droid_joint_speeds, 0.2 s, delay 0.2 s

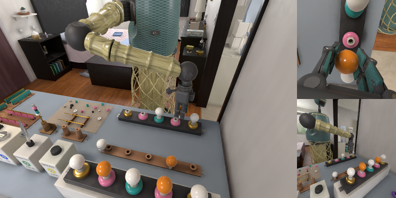R joints 87 17 76 99 84 75 -160, 668 120 124, 1 1 -100, -89 45 -1, 41. Torso joints 786. Camera 1251 -50 656, -79 0 -61, 1 100 -1

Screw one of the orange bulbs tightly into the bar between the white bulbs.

[0.00, 0.00, 0.00, -0.01, 0.00, 0.00, -0.02, 0.68, -0.002]
